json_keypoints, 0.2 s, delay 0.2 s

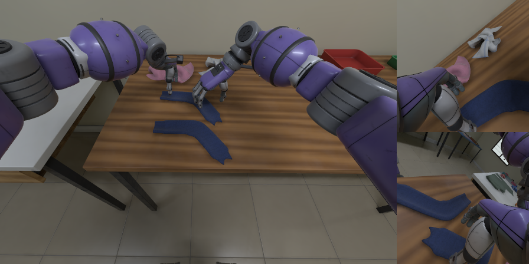R 621 -46 65, 9 3 -100, -32 95 0, 70, tips 15 5 125, 21 89 126, 4 89 125, -13 90 121. L 727 106 62, 0 0 -100, -99 11 0, 69, tips 15 -5 125, 21 -89 126, 4 -89 125, -13 -90 122. Base. Head 0 52. Camera 185 0 436, 62 0 -78, 0 -100 0
{"right": {"points": [609.8, -49.8, 184.8, 635.3, -88.5, 65.4, 607.0, -3.5, 65.5], "thumb": [15.0, 4.5, 124.5], "index": [21.3, 88.8, 125.7], "middle": [3.6, 89.4, 125.2], "ring": [-12.9, 90.0, 121.4]}, "left": {"points": [727.5, 105.8, 181.9, 683.0, 111.1, 62.0, 771.6, 101.0, 61.8], "thumb": [15.0, -4.6, 124.8], "index": [21.5, -88.8, 125.7], "middle": [4.1, -88.7, 125.1], "ring": [-12.5, -89.6, 121.6]}, "base": [0.0, 0.0, 0.000], "head": [0.000, 0.902]}

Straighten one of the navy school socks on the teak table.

{"right": {"points": [609.3, -50.2, 166.3, 635.5, -89.1, 47.1, 607.1, -4.0, 46.8], "thumb": [15.0, 5.2, 124.5], "index": [21.3, 89.0, 125.7], "middle": [3.6, 89.0, 125.2], "ring": [-12.9, 89.6, 121.4]}, "left": {"points": [727.2, 105.4, 166.4, 682.8, 110.8, 46.5, 771.4, 100.7, 46.4], "thumb": [15.1, -4.9, 124.8], "index": [21.5, -89.0, 125.7], "middle": [4.1, -88.9, 125.1], "ring": [-12.5, -89.3, 121.6]}, "base": [0.0, -0.1, 0.000], "head": [-0.002, 0.902]}
